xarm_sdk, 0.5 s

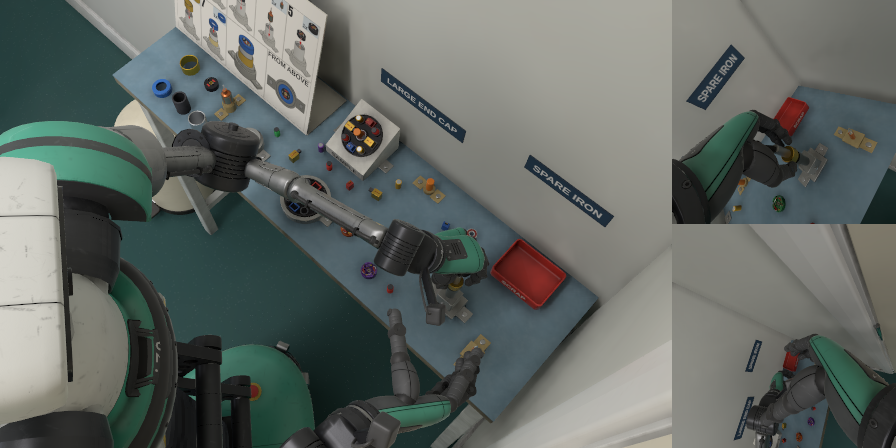R 436 -11 378, 34 92 -22, 80 -40 -44, 96, tips 15 -12 123, 21 106 124, 4 106 125, -13 107 122, -28 104 102. L 527 148 118, 2 1 -100, -98 -20 -2, 26, tips 15 -25 124, 24 -66 125, 6 -66 125, -10 -42 56, -22 -41 51. Base. Camera 320 -202 1166, 2 41 -91, 99 -11 -3
right.set_servo_cartesian([435.9, -10.6, 378.0, -116.6, -60.6, 3.3])
right.set_gripper_position(850)
right.move_thumb(14.9, -12.0, 123.1)
right.move_index(21.1, 105.7, 124.2)
right.move_middle(3.9, 106.3, 125.3)
right.move_ring(-12.5, 106.7, 121.6)
right.move_little(-28.1, 104.4, 102.2)
left.set_servo_cartesian([527.4, 147.6, 117.7, -178.6, 0.2, -78.5])
left.set_gripper_position(233)
left.move_thumb(15.1, -24.8, 124.3)
left.move_index(23.8, -65.9, 125.4)
left.move_middle(6.4, -66.2, 125.4)
left.move_ring(-10.0, -42.2, 56.3)
left.move_little(-21.7, -41.4, 51.0)
base.move(0.0, 0.0, 0.0)

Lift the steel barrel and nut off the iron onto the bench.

right.set_servo_cartesian([435.7, -10.3, 378.0, -116.6, -60.6, 3.3])
left.set_servo_cartesian([527.4, 147.7, 132.5, -176.9, 0.2, -93.5])
left.set_gripper_position(267)
left.move_thumb(15.1, -24.4, 124.3)
left.move_index(23.8, -69.5, 125.5)
left.move_middle(6.4, -69.8, 125.3)
left.move_ring(-10.0, -41.0, 62.0)
left.move_little(-21.1, -39.2, 56.2)
base.move(0.1, 0.0, 0.0)
